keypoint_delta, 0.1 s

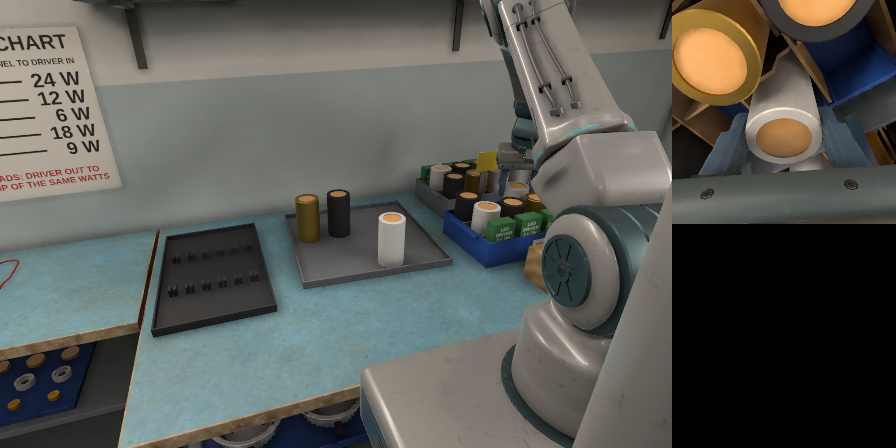R 429 386 910, 6 98 20, -98 2 21, 55. Base. Camera 486, -1 45 89, 100 3 0

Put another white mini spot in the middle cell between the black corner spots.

R501503500490499501509499497 B500500500
